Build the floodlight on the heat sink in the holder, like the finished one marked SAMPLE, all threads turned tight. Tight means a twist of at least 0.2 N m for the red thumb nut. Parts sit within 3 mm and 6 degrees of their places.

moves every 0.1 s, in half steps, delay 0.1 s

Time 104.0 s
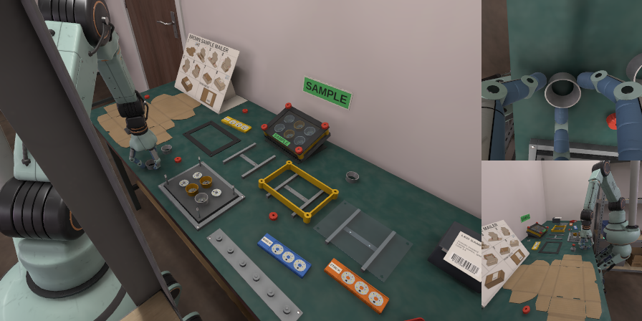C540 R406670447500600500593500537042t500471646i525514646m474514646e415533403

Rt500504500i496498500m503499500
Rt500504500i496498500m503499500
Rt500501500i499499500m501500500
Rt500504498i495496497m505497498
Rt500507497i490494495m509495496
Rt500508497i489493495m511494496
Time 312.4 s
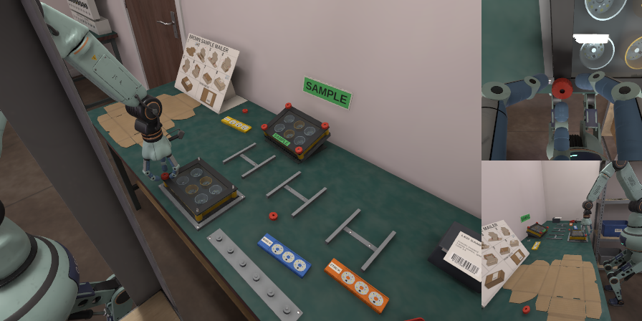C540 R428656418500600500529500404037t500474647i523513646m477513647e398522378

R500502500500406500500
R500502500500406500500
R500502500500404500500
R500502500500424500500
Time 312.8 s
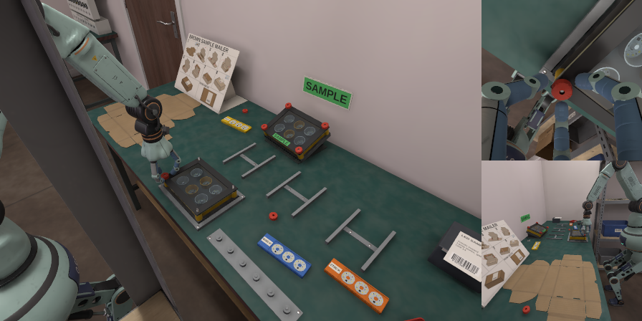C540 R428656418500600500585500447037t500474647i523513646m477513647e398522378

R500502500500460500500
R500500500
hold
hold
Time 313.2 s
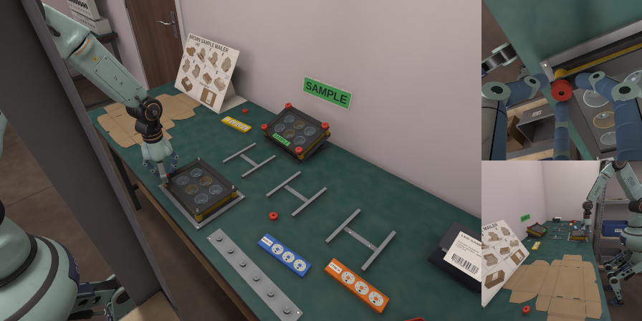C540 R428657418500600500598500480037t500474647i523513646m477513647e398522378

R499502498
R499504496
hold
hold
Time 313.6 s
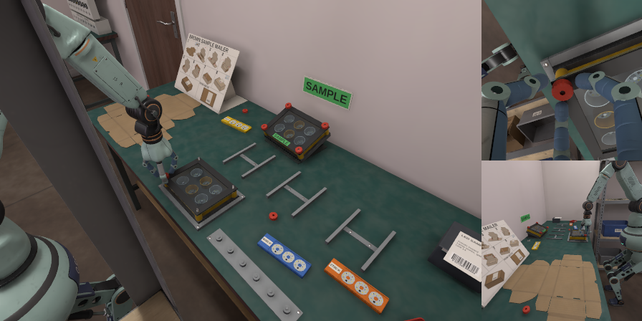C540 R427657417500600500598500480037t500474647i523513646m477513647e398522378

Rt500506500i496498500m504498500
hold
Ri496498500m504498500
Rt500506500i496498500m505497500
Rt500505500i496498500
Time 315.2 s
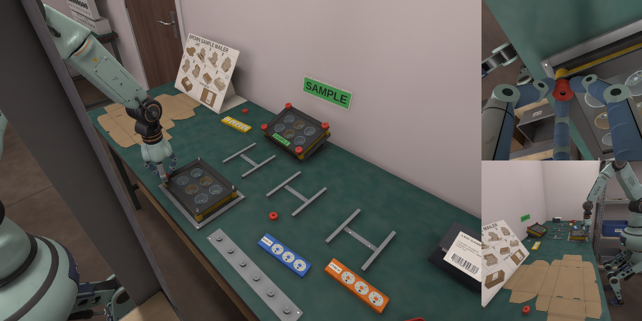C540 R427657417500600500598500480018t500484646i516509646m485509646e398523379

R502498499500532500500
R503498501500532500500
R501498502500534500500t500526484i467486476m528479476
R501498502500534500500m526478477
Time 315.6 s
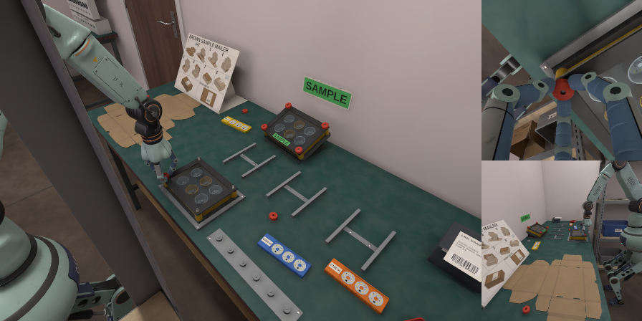C540 R427657417499600500591500459018t500484646i518506646m488511646e398523379

R503498501499534498500i465489476m525476477
R503498501499532498500
R503498501500520500500i462492476m521474479
R502500499500490500500
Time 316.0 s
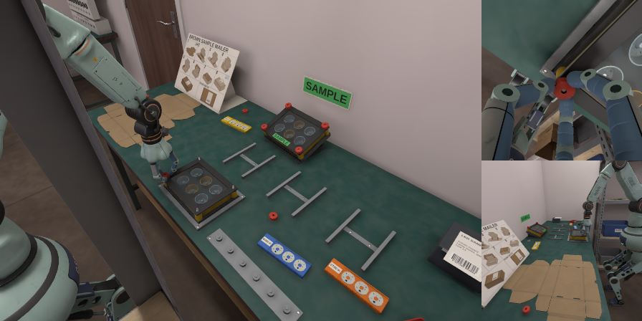C540 R427657417500600499578500438019t500484646i521503646m490513645e398523379

Rt501526484i461494475m521473478
R502500499
Rt501525485i460494475m526482479
hold
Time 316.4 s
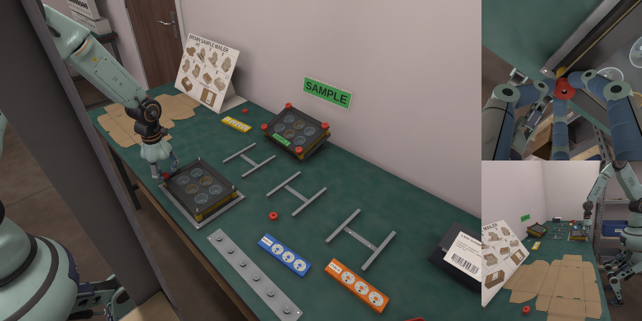C540 R427657417500600500582500442018t500484646i520505646m486505645e398523379

R500500500500500500500
hold
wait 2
R500500500500500500500t501524485i459494474m526482479
Rt501524486
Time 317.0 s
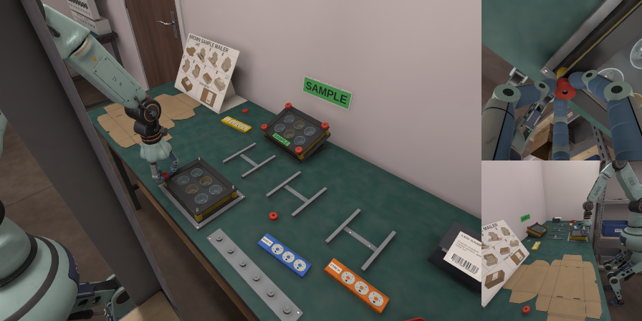C540 R427657417500600500582500443018t500485646i520506646m486506645e398523379

Rt502524486
Rt502523486
R502500499500500500500t501518490i466491480m521486485
R504500499500484500500t500506497i488497496m508495496
R503500497498468501500t500499500i501500500m499500500
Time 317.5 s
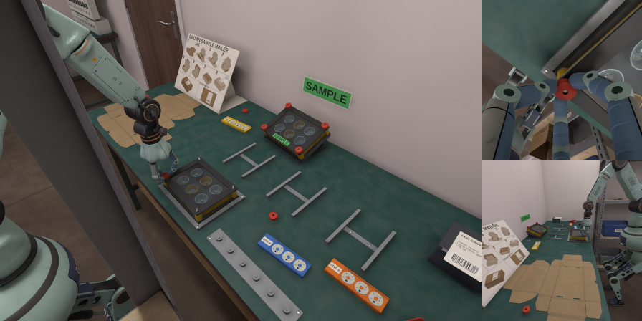C540 R427657417500600500583500444018t500486645i520507646m486506645e398523379

R504500499498474501500t500497500i503502500m498502500
R502498499t500496500i504502500m496503500
R500480500t500490500i506506500m492507501
R500460500t500489500i503506500m492507501
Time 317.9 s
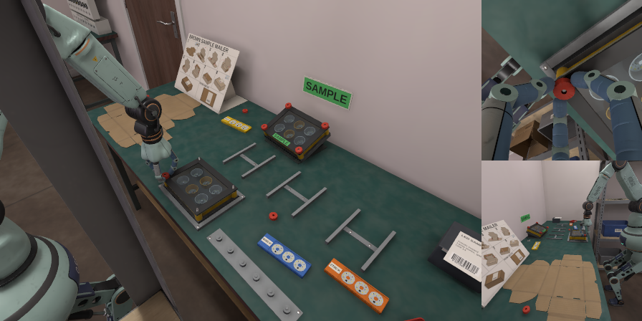C540 R427657417500600499591500459024t500481646i523508646m484507645e398523379

R500448500t500493500i500504500m495505501
R499450498t500498500i498501500
R500468500i498500500
hold
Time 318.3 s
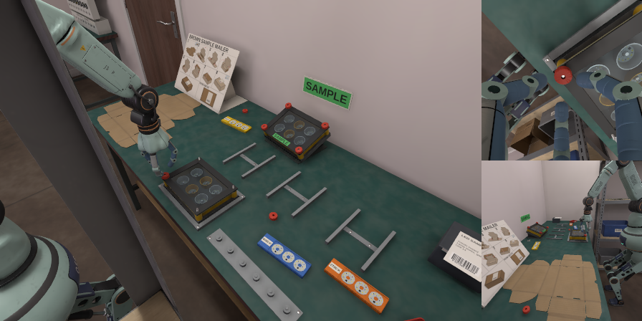C540 R427647417500600499591500458039t500472646i525514647m477513646e394518373

R500500500
hold
hold
B502503500
B506507500
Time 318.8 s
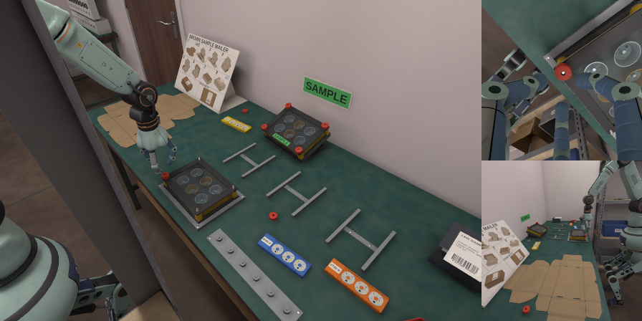C540 R427646417500600499591500458038t500473646i524513647m477513646e393517373

B511512500
B515517500
B519522500
B522526500
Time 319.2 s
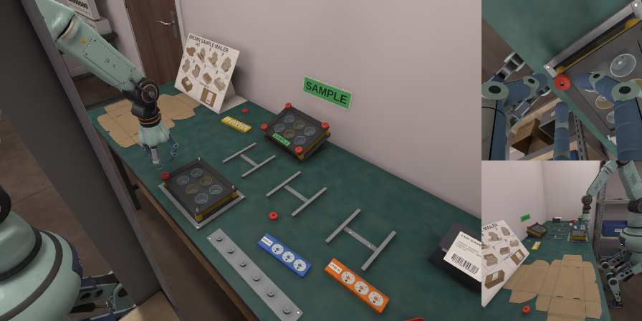C540 R427646423500600499591500458038t500473646i524513647m477513646e393517379

B525529499
B528531499
B530534500
B530536500
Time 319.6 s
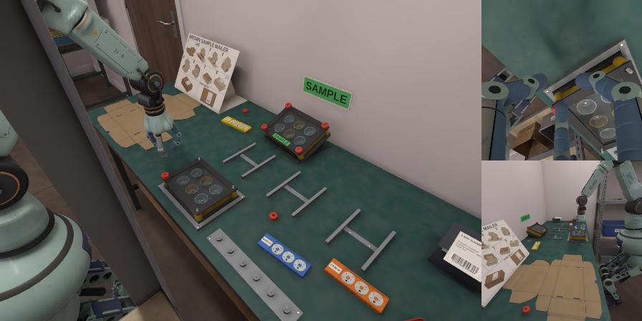C540 R427646440500600499591500458038t500473646i524513647m477513646e393517395

B531536500
B532536500
B532536500
B530535499
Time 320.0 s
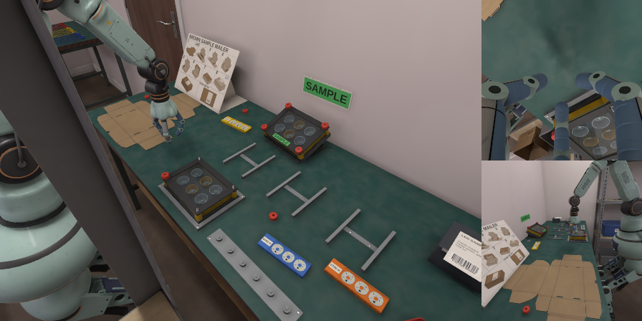C540 R427646461500600499591500458038t500473646i524513647m477513646e393517417

B528533499
B525530500
B523526500
B520523500
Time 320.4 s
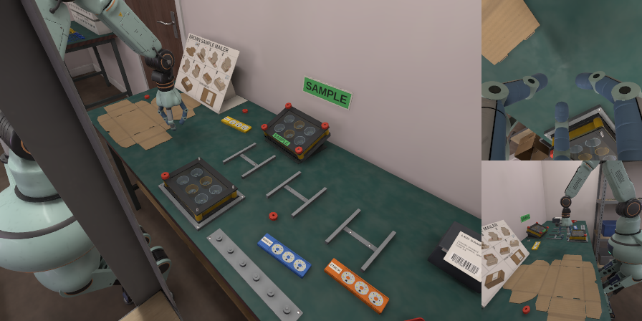C540 R427646480500600499591500458038t500473646i524513647m477513646e393517436

B517519500
B513514500
B508509500
B503505500
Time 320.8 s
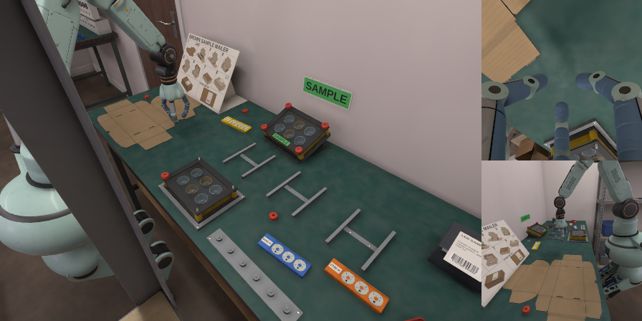C540 R427646492500600499591500458038t500473646i524513647m477513646e393517447

hold
hold
hold
hold
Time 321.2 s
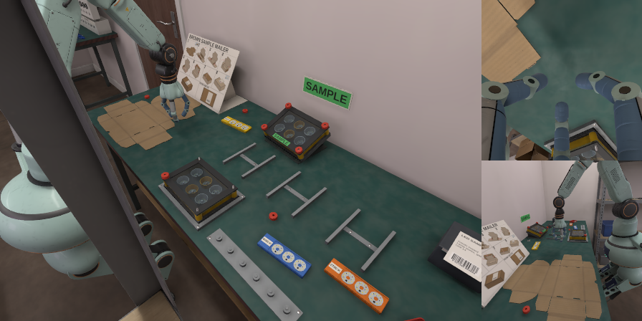C540 R427646493500600499591500458038t500473646i524513647m477513646e393517449

hold
hold
R508472488
R521450475500498500500
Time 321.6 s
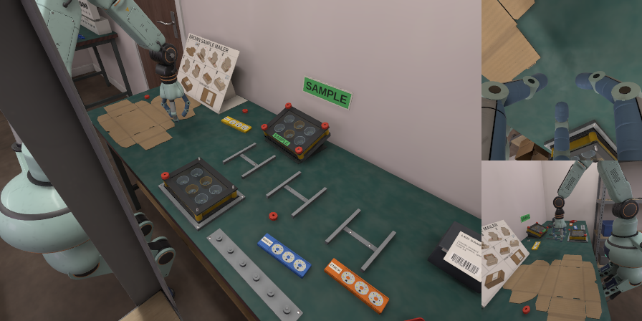C540 R427645493500600499591500458038t500473646i524513647m477513646e393517449

R538466454500482500500
R555494435500466500500
R562508426498462501500
R564510420497464499500
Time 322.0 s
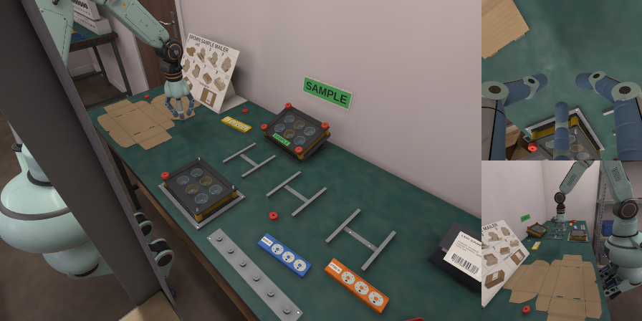C540 R438640479499600500597500477038t500473646i524513647m477513646e393514441

R566512420499464498500
R566512420499464498500
R566514420497466499500
R566514420497466499500
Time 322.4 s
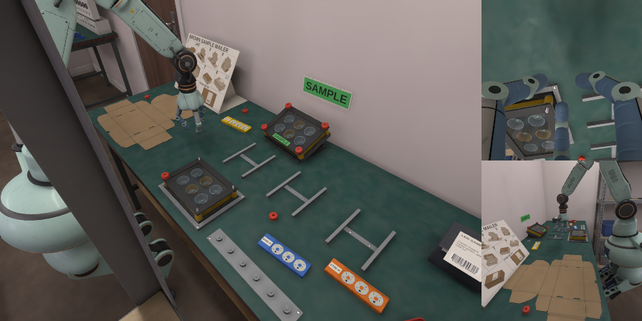C540 R451642464500600500600500501038t500473646i524513647m477513646e398515438

R566512420499464498500
R566512420499464498500
R565514418497466499500
R566512420497466499500
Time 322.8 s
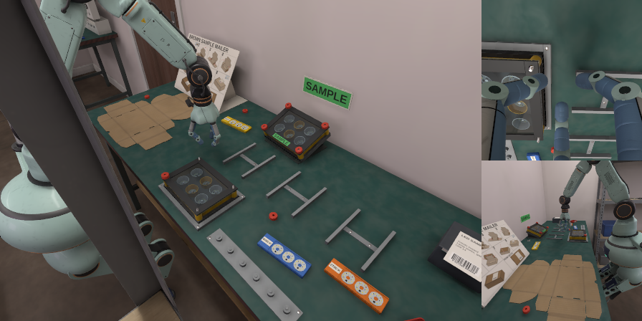C540 R465645446500600500596500527038t500473646i524513647m477513646e406518433

R566512420497466499500
R566514420497464499500
R566514420499464498500
R566512420500466500500
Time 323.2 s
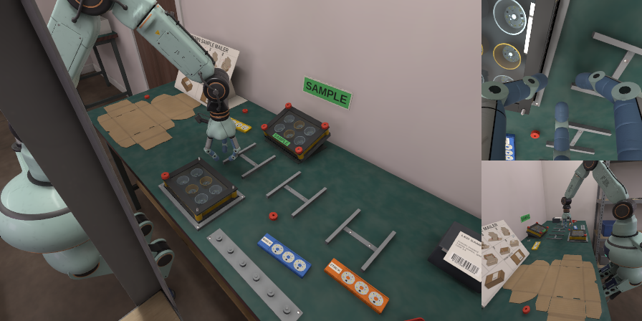C540 R480648429500600500586500552038t500473646i524513647m477513646e416524427

R566512420498466501500
R566512420497466499500
R564514420499466498500
R563514419499464498500
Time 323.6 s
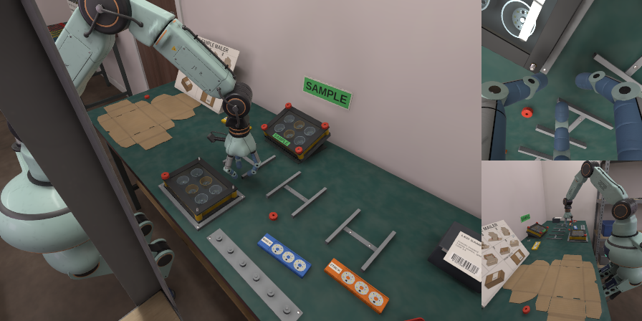C540 R494650411499600500570500572038t500473646i524513647m477513646e427531419

R565512418499464498500
R564512420499466498500
R563514423497464499500
R559520429497464499500
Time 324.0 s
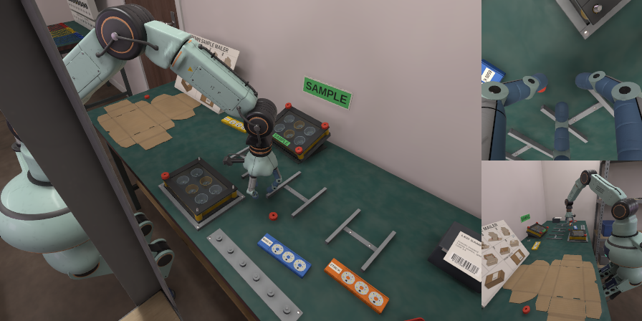C540 R508653393499600501548500588038t500473646i524513647m477513646e436542409

R541534450499478498500
R522542473499492498500
R508528488
hold
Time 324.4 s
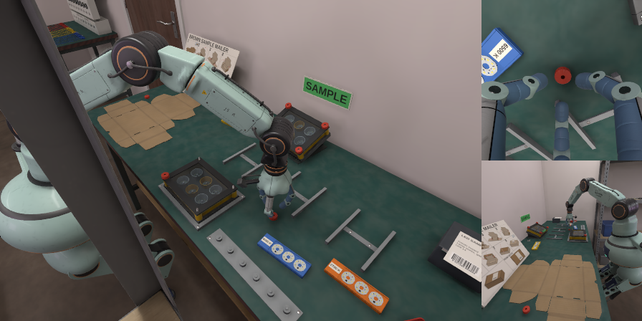C540 R516660384500600500535500594038t500473646i524513647m477513646e443554403

hold
R501500502
hold
R500504500
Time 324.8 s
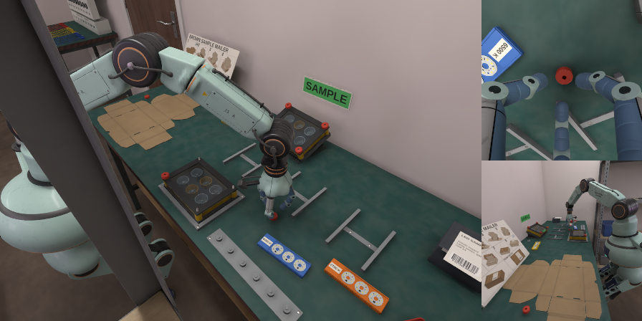C540 R516660384500600500535500594038t500473646i524513647m477513646e443555402

R499518503
R500534504
R501538504
R501532502
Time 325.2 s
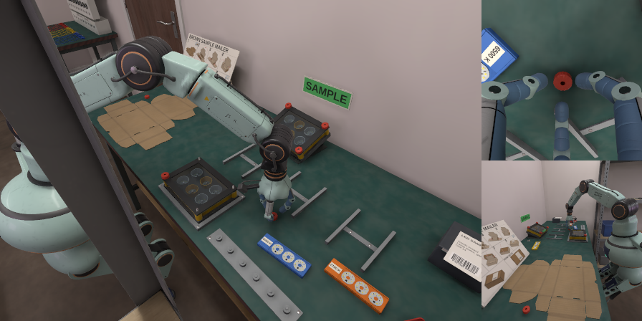C540 R516665384500600500535500594038t500473646i524513647m477513646e444557402

R499524503
R501516502
R500510500
hold
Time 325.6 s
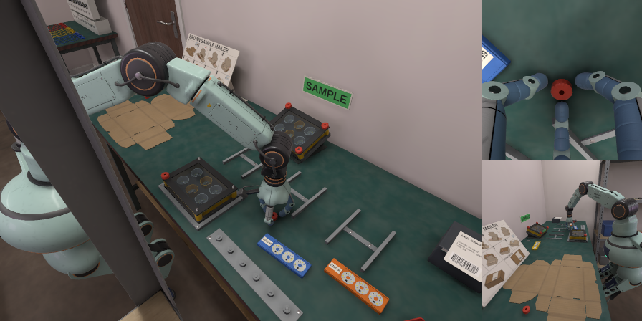C540 R516670385500600500535500594038t500473646i524513647m477513646e446560402

hold
Rt500504500i496498500m504498500
hold
Rt500504500i496498500m504497500
Rt500504500i496498500m504497500
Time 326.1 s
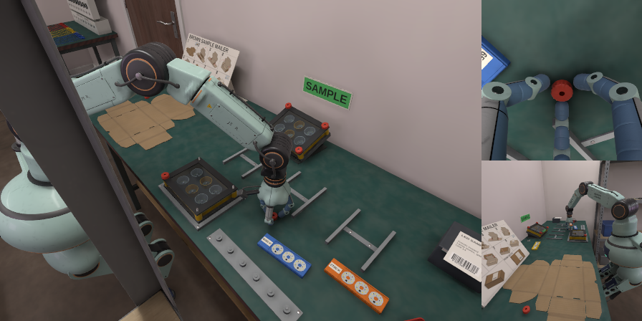C540 R516670385500600500535500594031t500476646i521512647m480512647e446560402

Rt500504500i496498500m504497500
Rt500504500i496497500m504498500
Rt500504500i496497500m505498500
Rt500501500i498499499m502499499
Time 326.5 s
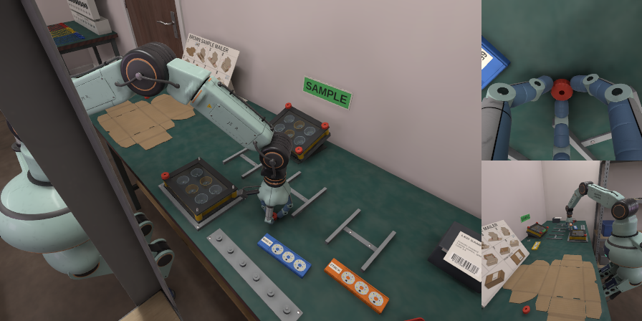C540 R516670385500600500535500594023t500480647i517510647m483510647e446560402

Rt500505498i492496496m508496496
Rt500509495i486492492m514492492
Rt500512494i483491491m517490491
Ri484491491m516491491
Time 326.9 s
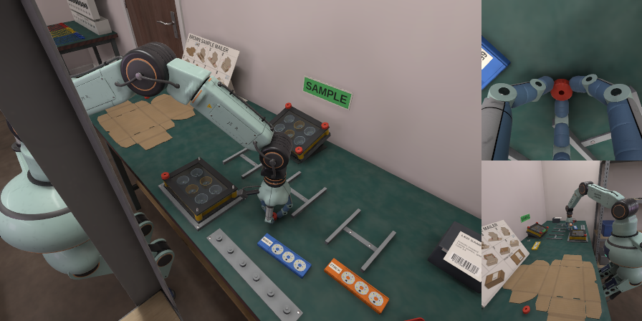C540 R516670385500600500535500594021t500481646i516509646m485509646e446560402

Rm515491492
hold
hold
R494476500
R483452500500496500500
